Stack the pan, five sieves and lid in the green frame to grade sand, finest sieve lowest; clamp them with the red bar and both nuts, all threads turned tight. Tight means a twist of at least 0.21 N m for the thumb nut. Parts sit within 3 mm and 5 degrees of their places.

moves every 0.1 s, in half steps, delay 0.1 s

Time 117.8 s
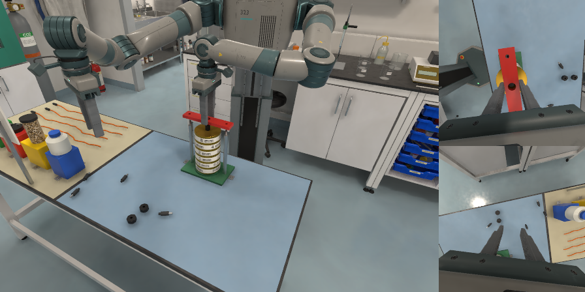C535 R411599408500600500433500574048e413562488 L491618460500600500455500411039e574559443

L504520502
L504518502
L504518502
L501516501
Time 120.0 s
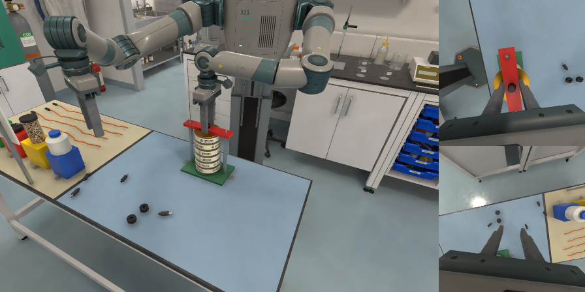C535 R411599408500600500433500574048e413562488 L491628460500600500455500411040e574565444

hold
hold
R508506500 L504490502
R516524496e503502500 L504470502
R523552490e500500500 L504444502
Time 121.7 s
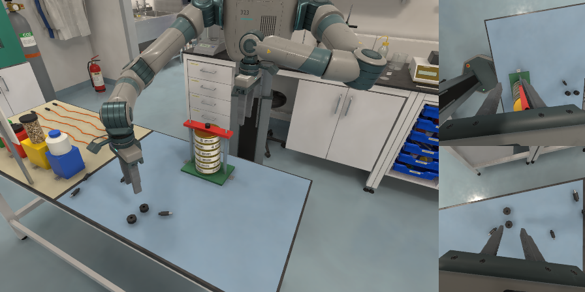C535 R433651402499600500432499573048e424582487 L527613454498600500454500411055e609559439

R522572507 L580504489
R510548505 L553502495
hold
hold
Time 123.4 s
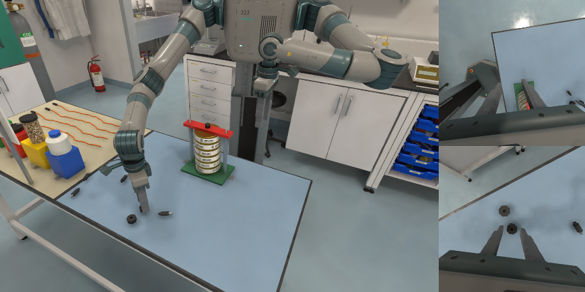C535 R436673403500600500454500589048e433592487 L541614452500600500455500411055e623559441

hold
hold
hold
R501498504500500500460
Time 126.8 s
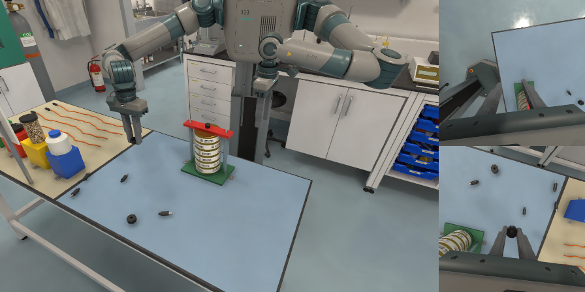C535 R423634451499600499405500532027e391577530 L540614452500600500455500411055e624559441

R585422563503450500500e485454492
R603422552501450499500e493450469
R618428543503450497500e499444446 Le501494499
R627432535501452499500e510450428
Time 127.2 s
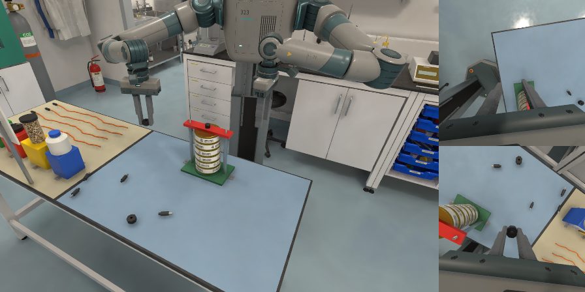C535 R434621462499600499400499504027e388570531 L541614452501600500455500411055e624559441

R633440530501452499500e522450412
R636448527501452499500e531448401
R632462523501454499500e541458397
R621480519501458499500e542464404
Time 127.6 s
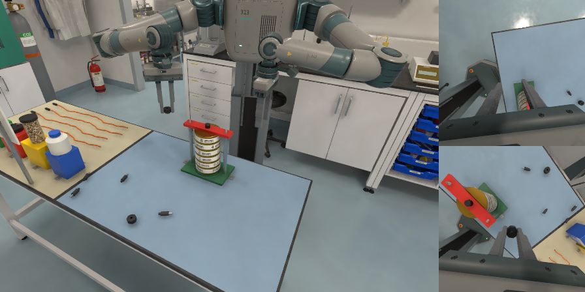C535 R455611467499600499403499476027e390561519 L541614452501600500455500411055e624558441

R593510512501466499500e537486428
R562534508501476499500
R532550506501486499500
R514550503
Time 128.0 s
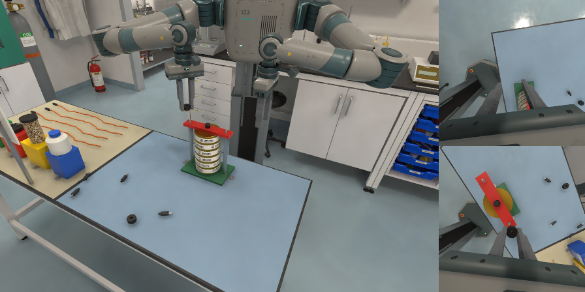C535 R472611470499600500410499457027e397557506 L541614452500600500455500411055e623558441

R506534503
R503518503
hold
R501500501
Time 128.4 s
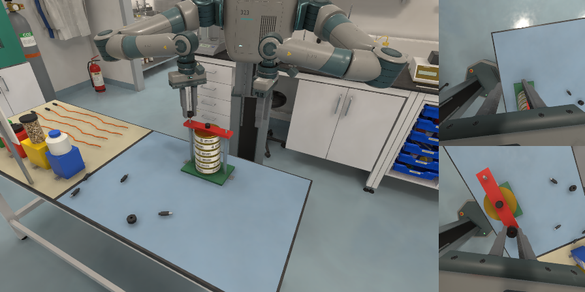C535 R473618470500600500411500454027e397561506 L540614452500600500455500411055e624558441

hold
hold
R501506501
R500514503
R500520503
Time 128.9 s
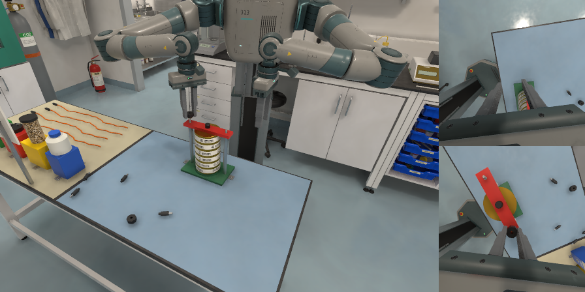C535 R473618470500600500411500454027e397561506 L541614452500600500455500411055e624558441

R501520501
R501516501
R504512502
R503508503
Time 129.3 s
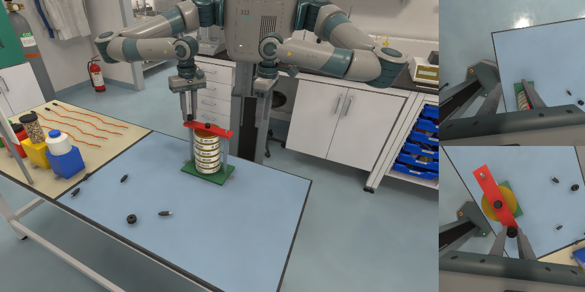C535 R473622470500600500411500454027e397563507 L541614452500600500455500411055e624558441

hold
hold
R501502501500546500500
R501502501500592500500
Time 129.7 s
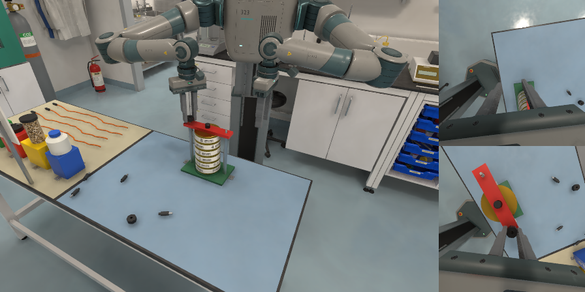C535 R473623470500600500411500454027e397564507 L541614452500600500455500411055e624558441

R501502501500630500500
R501502501500642500500
R500502500500646500500
R500502500499648501500
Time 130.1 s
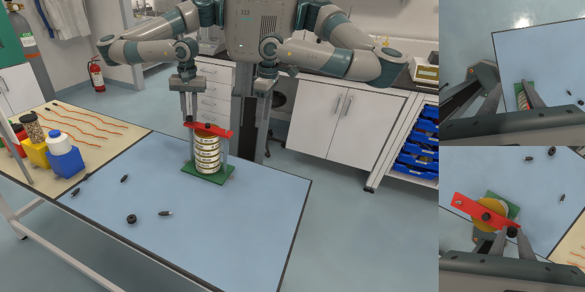C535 R473623470500600500402500522027e398566507 L541614452500600500455500411055e624558441

R500502500499648501500
R499502501499648501500
R499502501500648500500
R499502501500648500500
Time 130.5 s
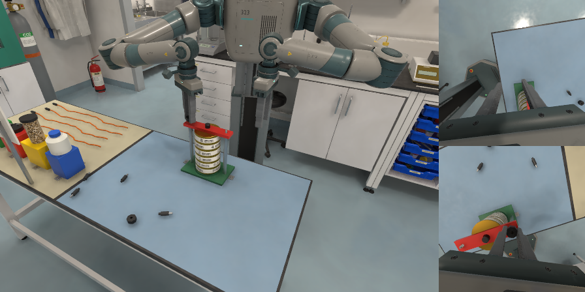C535 R473623470500600500451500587027e399569508 L541614452500600500455500411055e624558441

R499502501500648500500
R499502501500648500500
R497502503500646500500
R498502504501646501500
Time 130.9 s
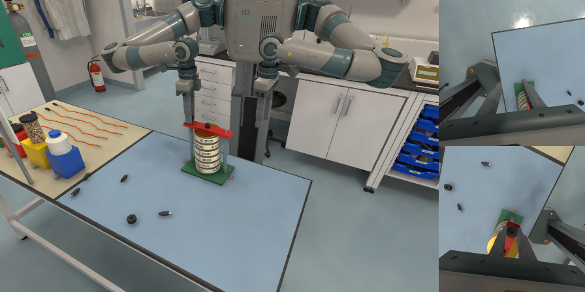C535 R473623470500600500533500595027e400573509 L541614452500600500455500411055e624558441

R498502504501646501500
R498502504501648501500
R498502504500648500500
R500502506500648500500
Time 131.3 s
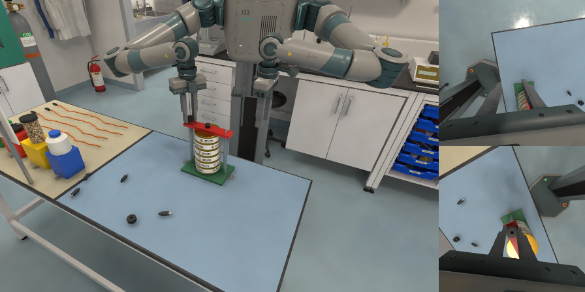C535 R473623469500600500592500539027e401577509 L541614452500600500455500411055e624558441

R500502506500648500500
R500502506500648500500
R501502504501646499500
R501502504501646499500e513524505
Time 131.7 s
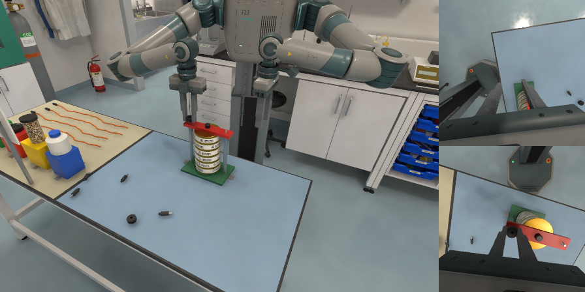C535 R473623469500600500591500458027e403582510 L541614452500600500455500411055e624558441

R501502504500640500500e494488500
R501502504500628500500e478450493
R501502504500588500500e473442492
R501502504500548500500
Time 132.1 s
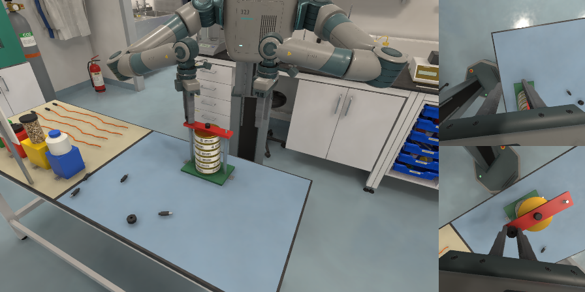C535 R473623470500600500535500406027e403582510 L541614452500600500455500411055e624558441

hold
R503502503
hold
hold
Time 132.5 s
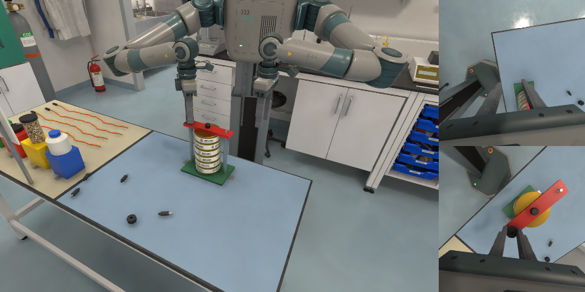C535 R473623470500600500523500403027e401577509 L541614452500600500455500411055e624558441

R503502503501454499513e485456492
R503502503501408499500e479434489
R500500503500370500500
R503498503500358500500
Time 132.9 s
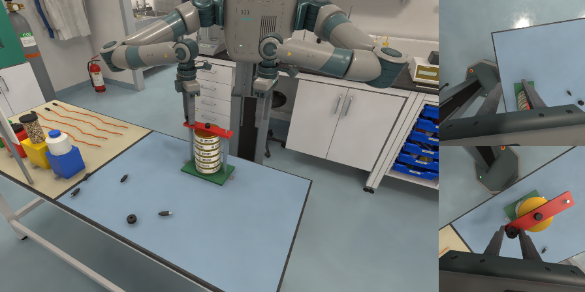C535 R473624470500600500550500414040e399572508 L541614452500600500455500411055e624558441

R503498503500354500500
R503498503500354500500
R501498501500354500500e493476495
R501498501500354500500
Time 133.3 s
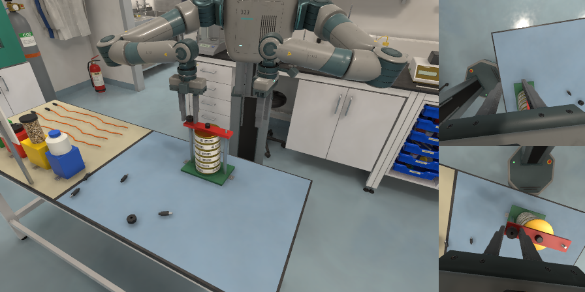C535 R473624470500600500598500479040e398566508 L541614452500600500455500411055e624558441

R501498501500354500500
R503496503500356500500
R503498503500356500500
R501498501500354500500
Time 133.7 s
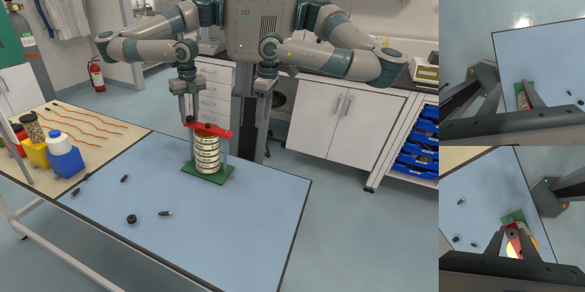C535 R473624470500600500581500558040e397563507 L541614452500600500455500411055e624558441

R501498501500354500500
R501498501500354500500e497478494
R501498501500354500500
R501498501500354500500
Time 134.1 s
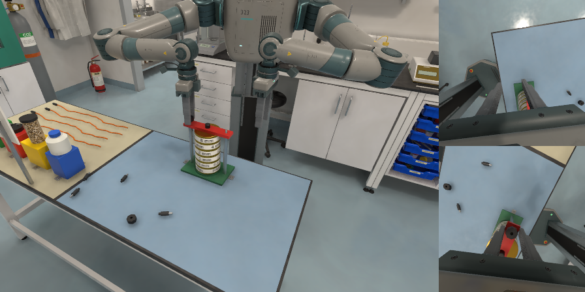C535 R473624470500600500511500599040e397560507 L541614452500600500455500411055e624558441

R503498503500354500500
R503498503500354500500
R503498503500354500500
R501498501499356499500
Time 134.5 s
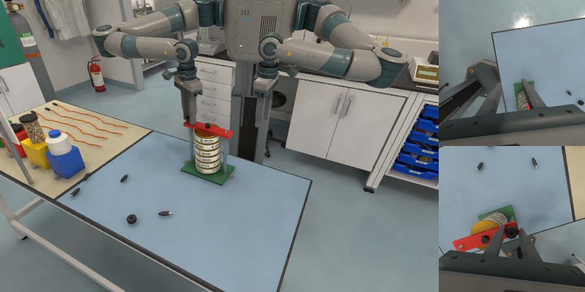C535 R473624470500600500433500574040e396557506 L541614452500600500455500411055e624558441

R501496501499356499500e499482499
R501498501500360500500
R503498503500388500500
R503498500500424500500
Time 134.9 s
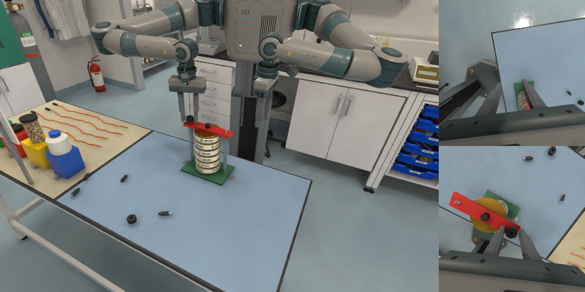C535 R473624470500600500400500502040e396554506 L541614452500600500455500411055e624558441

R501498501500460500500
R501498501
hold
R503498503500500500460
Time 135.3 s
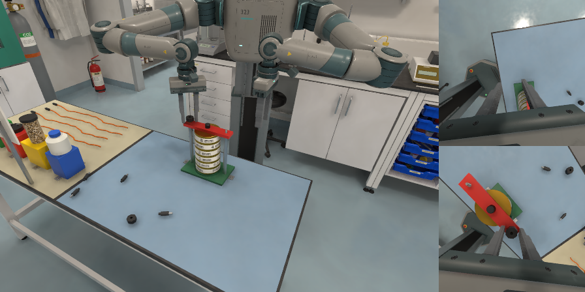C535 R473624470500600500403500477040e396553505 L541614452500600500455500411055e624558441

hold
hold
hold
R501498501500508500500
R501498501500544500500
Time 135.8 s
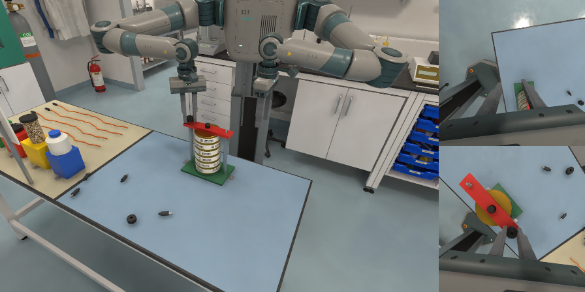C535 R473624470500600500403500477027e396553505 L541614452500600500455500411055e624558441

R501498501500586500500
R501498501500620500500
R500498503500636500500e501510501
R500498503500642500500
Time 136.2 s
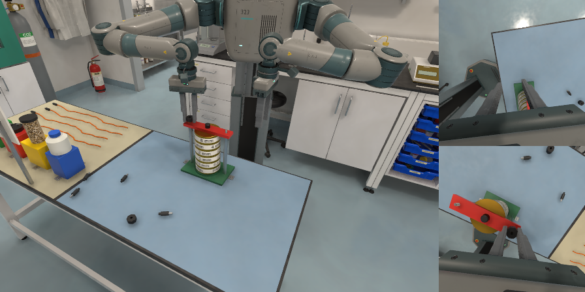C535 R473624470500600500403500525027e396555506 L541614452500600500455500411055e624558441

R500498503500646500500
R500498503500646500500
R500498503501646501500
R500498503501646501500
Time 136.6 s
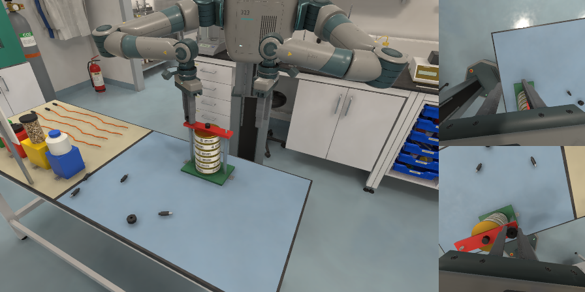C535 R473624470500600500453500588027e396557506 L541614452500600500455500411055e624558441

R500498503501646501500
R500498503501646501500
R500498503500646500500e506514500
R500498503500646500500
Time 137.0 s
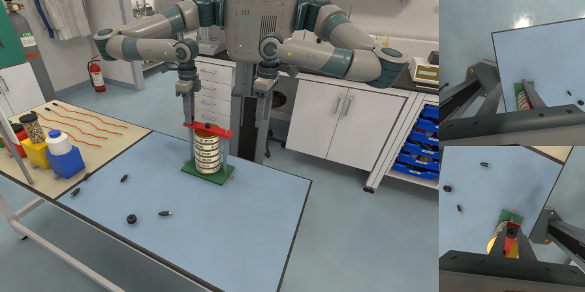C535 R473624470500600500534500594027e397560507 L541614452500600500455500411055e624558441

R500498503500646500500
R500498503500646500500
R500498503500646500500
R500498503500646500500e504516502
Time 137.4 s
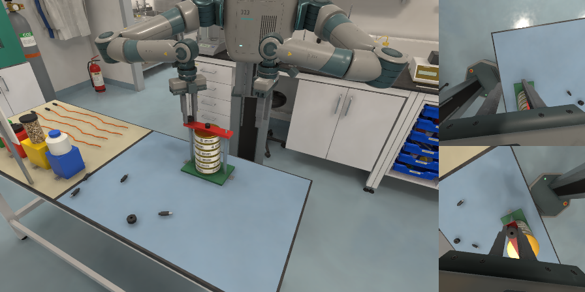C535 R473624470500600500593500537027e397563507 L541614452500600500455500411055e624558441

R500498503500646500500
R501498504500646500500
R501498504500638500500
R501498504500600500500
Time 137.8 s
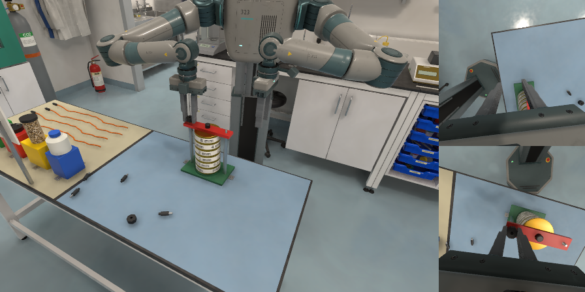C535 R473624470500600500590500456027e398566508 L541614452500600500455500411055e624558441

hold
hold
hold
hold
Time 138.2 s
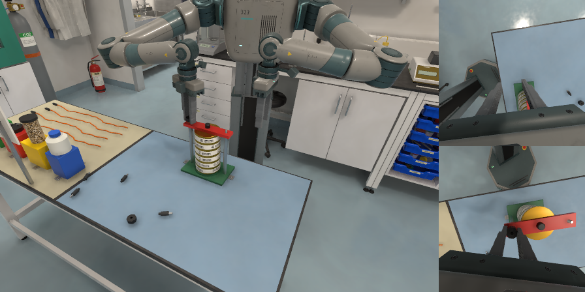C535 R473624470500600500570500429027e398568508 L541614452500600500455500411055e624558441

hold
R501498504500454500513
R501498504500406500500
R501498501500368500500e495478494
R501498501500358500500
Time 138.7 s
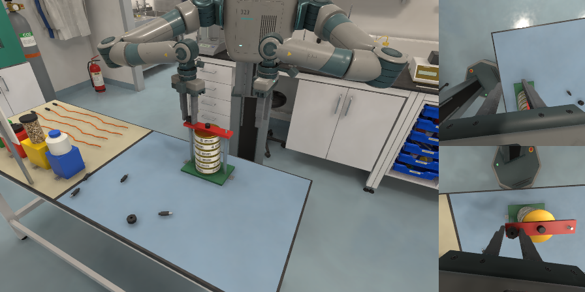C535 R473624470500600500583500444040e398567508 L541614452500600500455500411055e624558441

R503498500500356500500
R503498503500354500500
R504498502500354500500
R501498501500354500500
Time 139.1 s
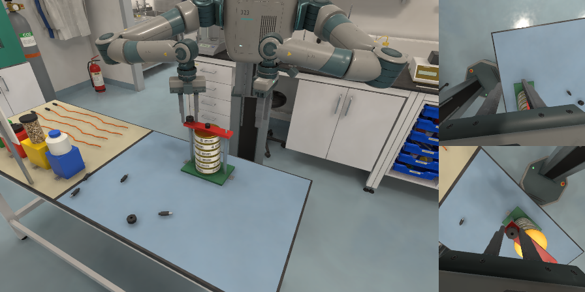C535 R473624470500600500597500523040e397564507 L541614452500600500455500411055e624558441

R501498501500354500500
R501498501500354500500e499476493
R501498501500354500500
R501498501500354500500
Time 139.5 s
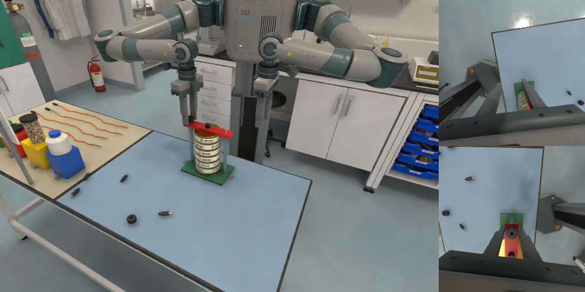C535 R473624470500600500548500588040e397561507 L541614452500600500455500411055e624558441

R501498501500354500500
R503498503500354500500
R503498503499356501500
R503498503499356499500
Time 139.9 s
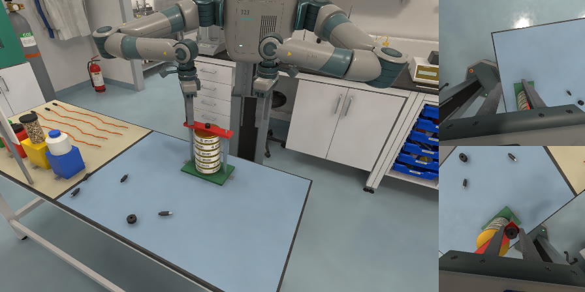C535 R473624470500600501466500594040e396558506 L541614452500600500455500411055e624558441

R503498503500354500500
R501496501500358500500e500482494
R501496501500382500500
R501498501500414500500
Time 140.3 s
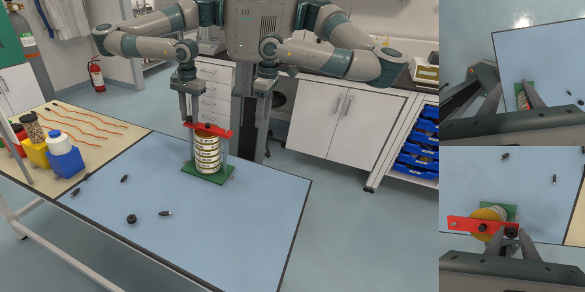C535 R473624470500600500408500539040e396555505 L541614452500600500455500411055e624558441

R501498501499450499500
hold
hold
R503498503500500500460
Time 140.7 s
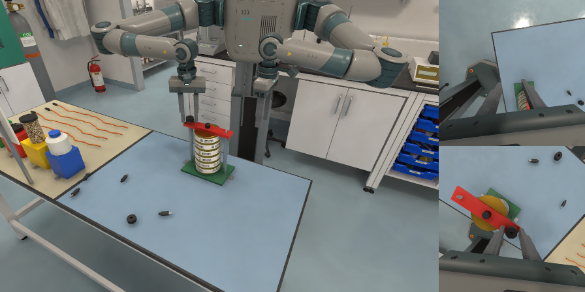C535 R473624470500600500400500501040e396554506 L541614452500600500455500411055e624558441

hold
hold
hold
R500498503501508501500
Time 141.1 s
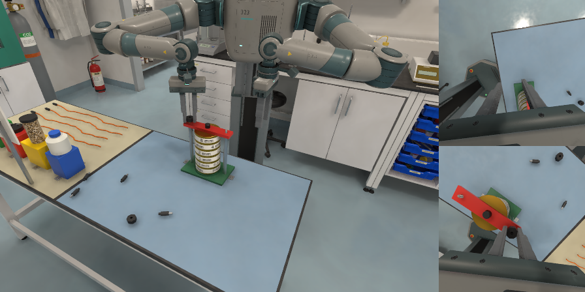C535 R473624470501600500400501501027e396554506 L541614452500600500455500411055e624558441

R500498503501544501500
R500498503501586501500
R500498503501620501500
R500498503501636501500e503508497
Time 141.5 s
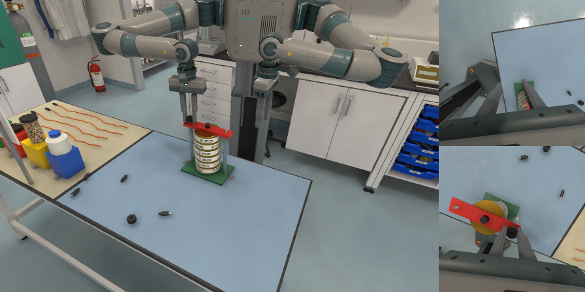C535 R473624470501600500404501529027e396555506 L541614452500600500455500411055e624558441

R500498503501644501500
R500498503501646501500
R500498503501646501500
R500498503501646501500
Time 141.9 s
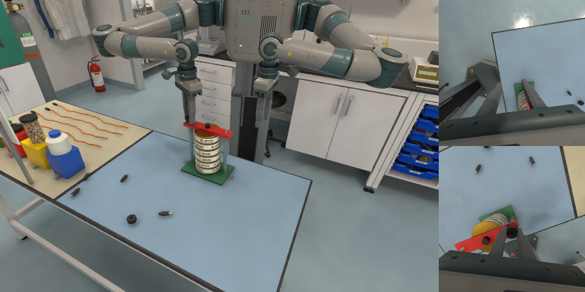C535 R473624470500600499455501589027e396557506 L541614452500600500455500411055e624558441

R500498503501646501500
R500498503501646499500
R500498503501646499500
R500498503501646499500
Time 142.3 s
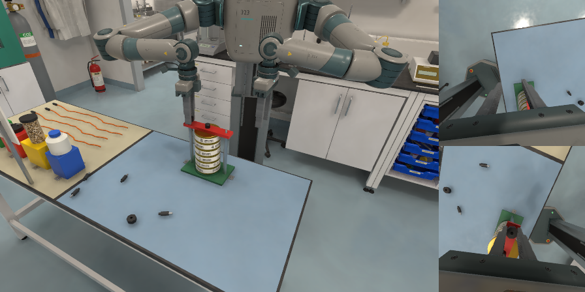C535 R473624470500600499536501593027e397560507 L541614452500600500455500411055e624558441

R500498503501648499500e504514502
R500498503501648499500
R500498503501646499500
R500498503500646500500
